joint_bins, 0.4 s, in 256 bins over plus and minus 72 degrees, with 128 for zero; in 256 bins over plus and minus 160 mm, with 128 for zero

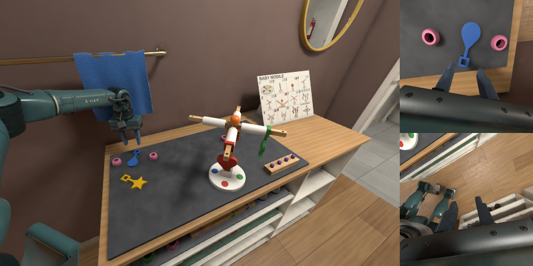R joints 135 60 -107 105 -63 101 15, 401 -286 1158, 7 5 -100, 50 -86 -1, 36. L joints 106 59 -123 68 -75 77 -151, 514 482 922, -1 1 -100, -41 91 1, 44. Torso joints 382. Base. Head 19 34. Camera 113 29 1328, 78 27 -56, 33 -94 0

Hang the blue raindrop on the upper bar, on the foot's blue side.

128 128 128 128 128 128 128 83 123 127 128 127 127 123 128 102 128 128 128 128 128 128
